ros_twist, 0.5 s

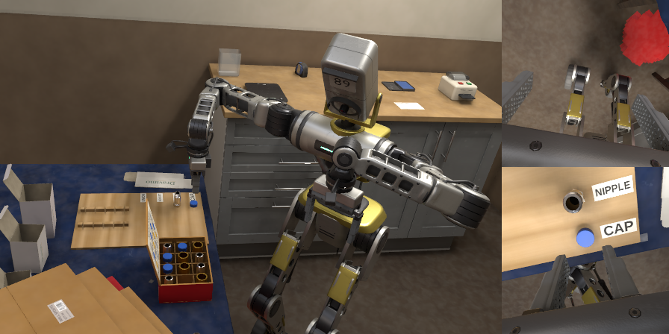R 268 -380 88, 0 0 -100, -69 -73 0, 38. L 376 147 263, 0 0 -100, 0 -100 0, 110. Base. Camera 1339 521 995, -72 -47 -50, -59 80 11

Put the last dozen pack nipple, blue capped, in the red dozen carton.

right_twist: {linear: {x: -0.002, y: -0.003, z: -0.072}, angular: {x: 0.00, y: 0.00, z: 0.02}}
right_gripper: {position: 0.038}
left_twist: {linear: {x: 0.000, y: 0.000, z: 0.000}, angular: {x: 0.00, y: 0.00, z: 0.00}}
left_gripper: {position: 0.110}
cmd_vel: {linear: {x: 0.000, y: 0.000}, angular: {z: 0.000}}
